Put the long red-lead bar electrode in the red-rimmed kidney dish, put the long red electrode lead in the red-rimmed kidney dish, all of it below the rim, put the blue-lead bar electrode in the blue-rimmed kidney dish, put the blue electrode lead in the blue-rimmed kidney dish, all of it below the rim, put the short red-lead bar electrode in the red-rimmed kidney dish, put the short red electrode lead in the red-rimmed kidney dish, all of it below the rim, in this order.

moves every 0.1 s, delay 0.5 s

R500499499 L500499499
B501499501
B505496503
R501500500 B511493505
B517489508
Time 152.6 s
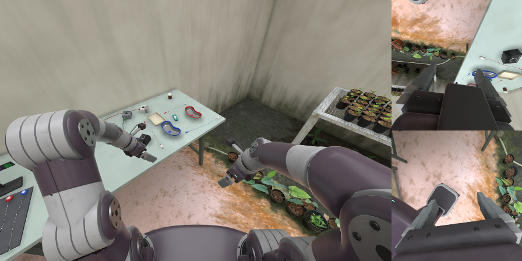C544 R534631322477595523571500571094e548536253 L442643356531590530431500573094e442545291

B522485512
B528482515
B533478517
B537475519
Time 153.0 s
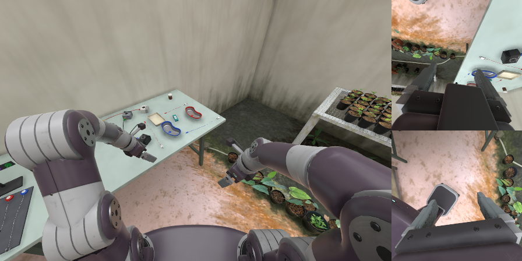C543 R534631322477595523571500571094e548536253 L442643356531590530431500573094e442545291

B541473521
B546470523
L501500501 B550468525
B553466527
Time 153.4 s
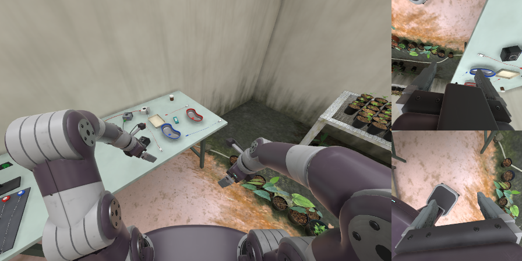C544 R534631322477595523571500571094e548536254 L442643356531590530431500573094e442545291

B556464529
B558462530
B561461531
B562460532
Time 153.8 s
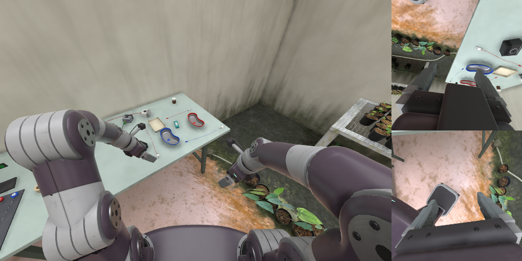C543 R534631322477595523571500571094e546536251 L442643356531590530431500573094e441545289

B563460532
B563459532
B563460532
B562460532
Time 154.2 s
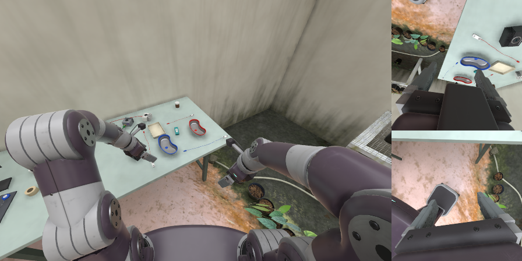C544 R534631322477595523571500571094e546536250 L442643356531590530431500573094e440545289

B561461531
B559462530
B558463529
B554465528
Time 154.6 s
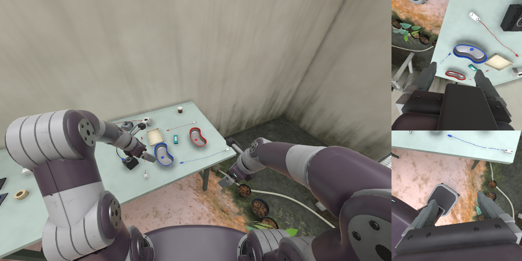C544 R534631322477595523571500571094e546536249 L442643356531590530431500573094e440545288

B551467526
B548469525
B543472522
B539474520
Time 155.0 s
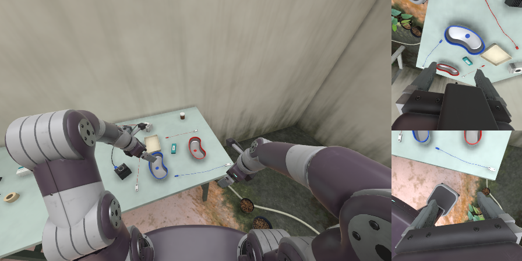C544 R534631322477595523571500571094e546536250 L442643356531590530431500573094e440545288

B534477518
B530481515
B525484512
B519487510
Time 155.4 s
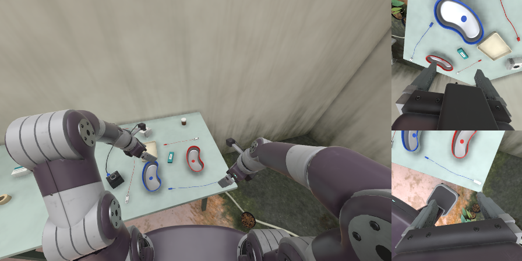C544 R534631321477595523571500571094e547536253 L442643356531590529431500573094e441545290

B513491507
B507495504
hold
hold
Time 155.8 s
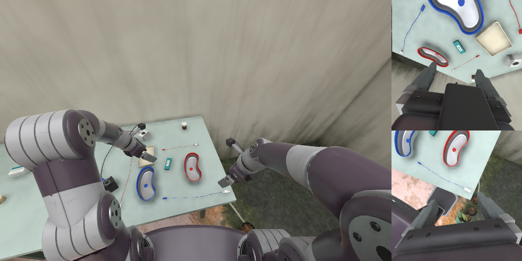C544 R534631321477595523571500571094e547536252 L442643356531590529431500573094e441545290

hold
hold
hold
hold
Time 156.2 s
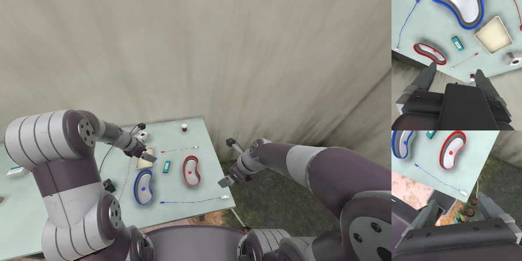C544 R534631321477595523571500571094e548536252 L442643356531590529431500573094e441545290

hold
L495502502501505507496
L490504506501511514489
L485507510501517520500
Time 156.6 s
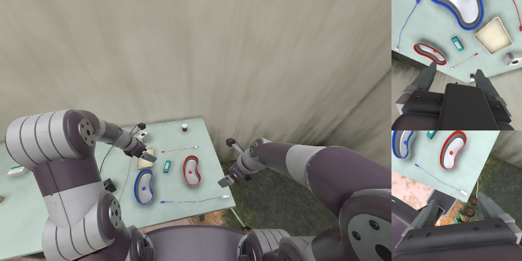C544 R534631322477595523571500571094e548536253 L442643356531590530431500573094e442545291

L481509512502520524493
L479509514503522526500
L479509514503524527492
L479510515504525526500
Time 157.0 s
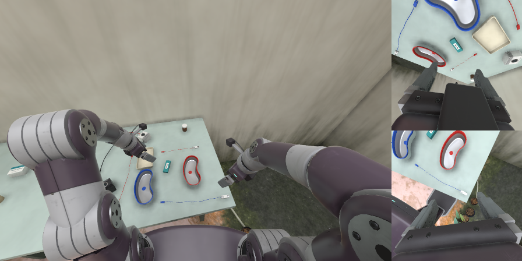C544 R534631322477595523571500571094e548536253 L441644357527592529435495576083e442545291

L478511515504525525491
L476512517504526523500
L475512518504528521490
L474513518504530519500
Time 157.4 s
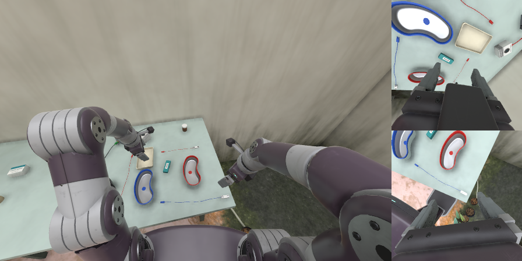C544 R534631322477595523571500571094e548536253 L433648362502596527467475591068e444547295

L473515519504531517490
L472515520504532514500
L472515520503532512492
L475513518501528510500
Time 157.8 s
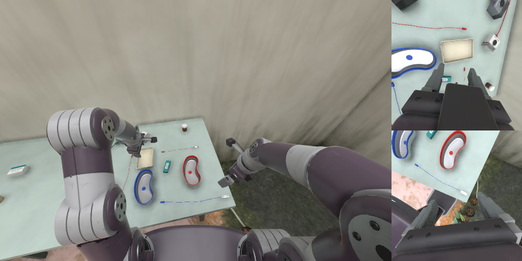C544 R534631322477595523571500571094e548536253 L422654371481591537519467592049e443552302

L479511515500524507500
L481510514499523506497
L479511515498526508500
L477514517496530510500
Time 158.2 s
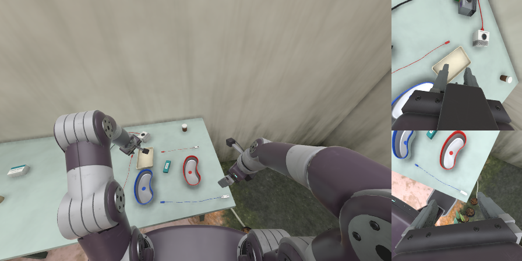C544 R534631322477595523571500571094e548536253 L412660378482586548560471574031e438557307

L477518517494531512500
L478522515493529513500
L485528510495520510500
L492533504497511506500
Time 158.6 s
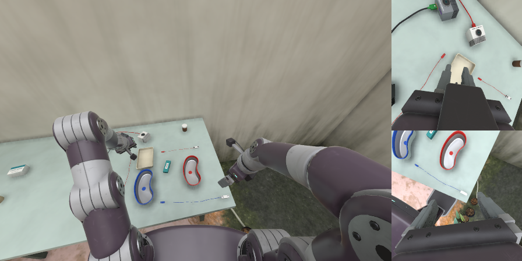C544 R534631322477595523571500571094e548536253 L404666385492584553586479547028e428563314

L497532501
L499526500
L501516499
L501505499
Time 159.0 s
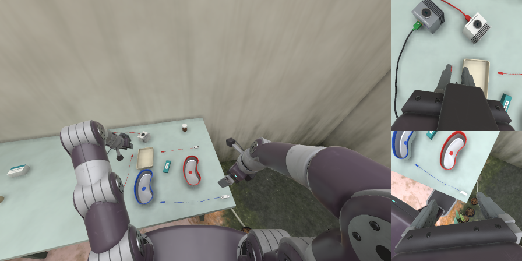C544 R534631322477595523571500571094e548536253 L395675391500588547600497507028e420575319

hold
hold
hold
hold
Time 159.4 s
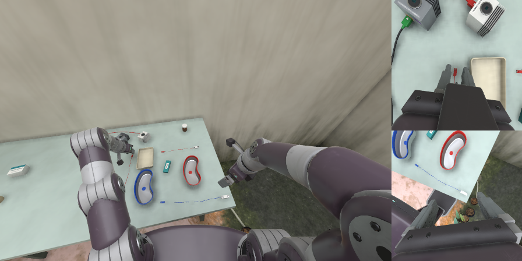C544 R534631321477595523571500571094e548536253 L393688392500589545600500501028e417586324

L501497499
hold
hold
L501499499
hold
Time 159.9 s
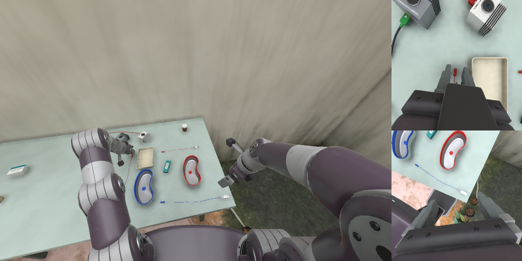C544 R534631321477595523571500571094e548536253 L393689392500589545600500501028e417587324

hold
L500500498
L500502497
L500504496
L500505497
L500505499
L501504500
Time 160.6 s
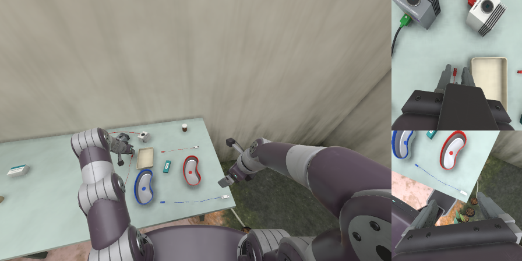C544 R534631321477595523571500571094e548536253 L393688392500589545600500501028e417586324

L501504499
L501505499
L501505499
L501505499
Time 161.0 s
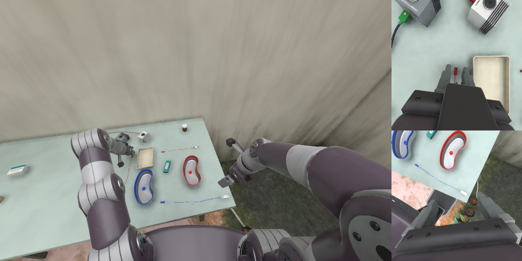C544 R534631321477595523571500571094e548536253 L393690391500589545600500501028e417587324

L500504499
L500504499
L501504499
L501499499
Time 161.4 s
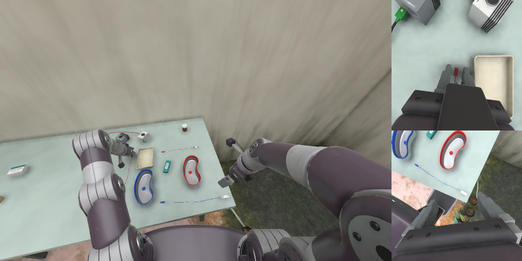C544 R534631321477595523571500571094e548536253 L393692391500589545600500501028e416589325

hold
hold
hold
hold
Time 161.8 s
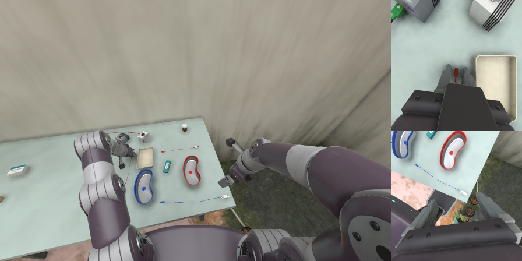C544 R534631322477595523571500571094e548536253 L393694391500589545600500501028e416591325

hold
L500499499500500500472
hold
hold
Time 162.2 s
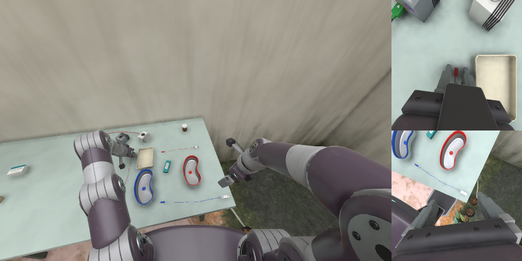C544 R534631322477595523571500571094e548536253 L393694391500589545600500501028e416591325

hold
L501494498
L502486494500501501500
L503475484501503501500
L505463469501505500500
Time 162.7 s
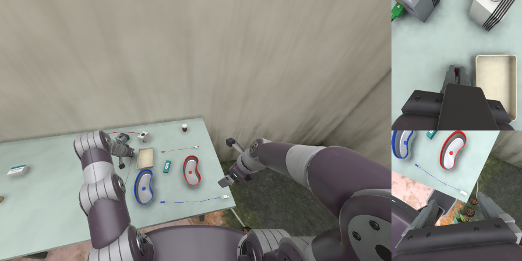C544 R534631322477595523571500571094e548536253 L393694391500589545600500501008e416591325

L506455457501507500500
L507453448501508500500
L509454445500509499500
L509454445500509499500
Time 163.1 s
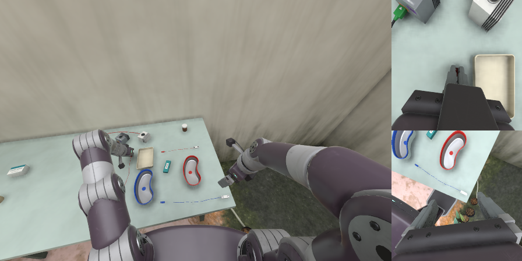C544 R534631321477595523571500571094e548536253 L393692390499589545600500501008e416588324

L509455445500509499500
L508454445500509499500
L508454445500509499500
L509454445500509499500
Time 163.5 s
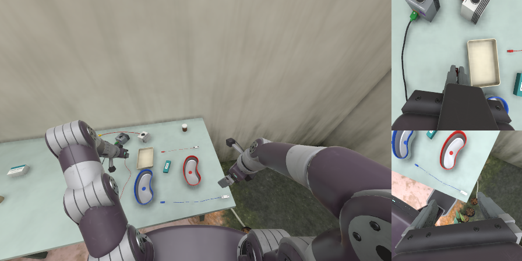C544 R534631321477595523571500571094e548536253 L395675375503588548600501492008e417568312

L509454445500510499500
L508454445500510499500
L508455448500509499500
L507455454500508499500
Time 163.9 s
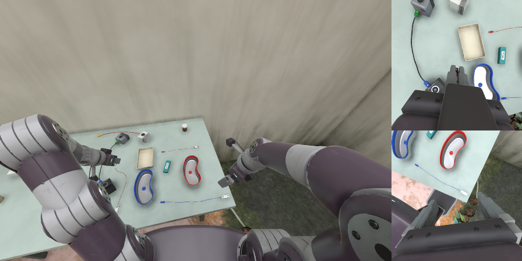C544 R534631322477595523571500571094e548536253 L398655352509587549598501480008e422550293

L507457465499508499500
L507460480499507498500
L508461494500507498500
L511462504500507499500
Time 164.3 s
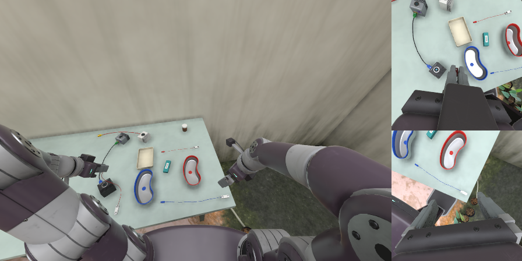C544 R534631322477595523571500571094e548536254 L402635330515586549595502467008e434539272

L516461510501507499500
L521462513501508499500
L527467516501510499500
L531476520501511499500
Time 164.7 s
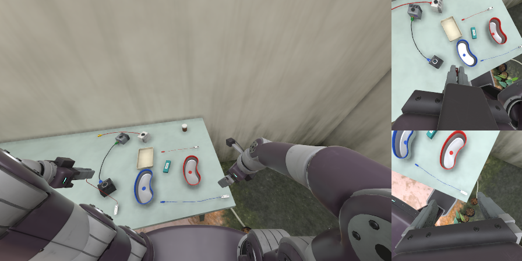C544 R534631322477595523571500571094e548536254 L404617315521585548591501458008e447536262

L536485524501511499500
L541492527501511499500
L546497531501511498500
L550499534501511498500
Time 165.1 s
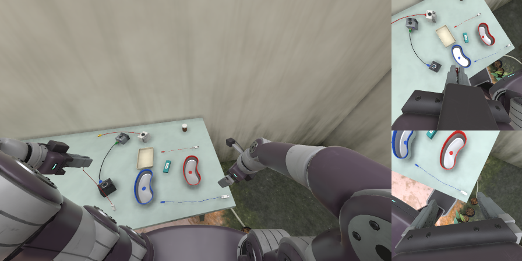C544 R534631322477595523571500571094e548536253 L412600319527585545585501448008e454535259

L554499537501512499500
L557498538501513499500
L558498538501513498500
L558499539501513498500
